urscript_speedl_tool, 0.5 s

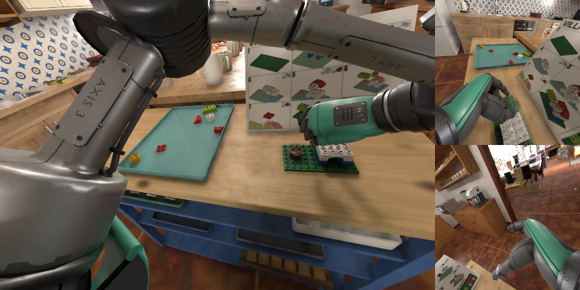R 452 -78 -18, 9 54 84, 99 1 -11, 96, tips 15 -12 123, 21 106 124, 4 106 125, -13 107 122, -28 104 102. L 183 238 304, 16 76 63, 97 0 -26, 18, tips 15 -24 124, 15 -70 125, 6 -44 74, -10 -40 66, -21 -39 59. Base. Head 38 25. Camera 346, -12 63 77, 98 19 0

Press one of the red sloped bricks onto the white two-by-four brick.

speedl(in_tool([0.000, 0.000, 0.000, 0.00, 0.00, 0.00]), a=5) # right
rq_move(0) # right
set_thumb([0.000, 0.000, 0.000]) # right
set_index([0.000, 0.000, 0.000]) # right
set_middle([0.000, 0.000, 0.000]) # right
set_ring([0.000, 0.000, 0.000]) # right
set_little([0.000, 0.000, 0.000]) # right
speedl(in_tool([0.062, -0.219, 0.042, 0.00, -0.02, 0.01]), a=5) # left
rq_move(183) # left
set_thumb([0.000, 0.013, 0.000]) # left
set_index([0.000, -0.014, 0.000]) # left
set_middle([0.000, 0.000, 0.000]) # left
set_ring([0.000, 0.000, 0.000]) # left
set_little([0.000, 0.000, 0.000]) # left
set_base([0.000, 0.000, 0.000])
set_head([0.00, 0.00])
